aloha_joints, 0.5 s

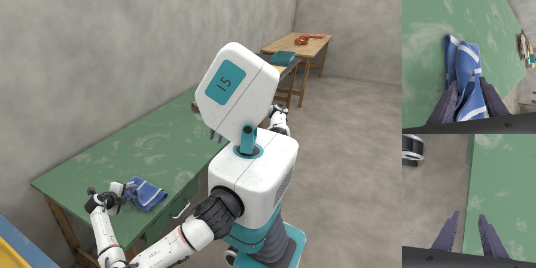R joints 68 73 -51 118 -94 100 -50, 420 -350 931, 18 1 -98, 98 2 18, 40. L joints 43 47 -41 87 -76 61 27, 558 147 854, 26 -79 -55, 6 -56 83, 45. Torso joints 292. Base. Camera -203 632 1681, 51 -69 -52, -81 -58 -2
[0.756, 0.823, -0.721, 1.522, -1.330, 1.068, 0.477, 0.35, 1.191, 1.276, -0.896, 2.060, -1.641, 1.753, -0.865, 0.31, 0.292, 0.000, 0.000, 0.000]

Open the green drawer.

[0.830, 0.867, -0.739, 1.510, -1.354, 1.167, 0.492, 0.35, 1.191, 1.276, -0.895, 2.060, -1.640, 1.752, -0.865, 0.31, 0.292, 0.000, 0.000, 0.000]
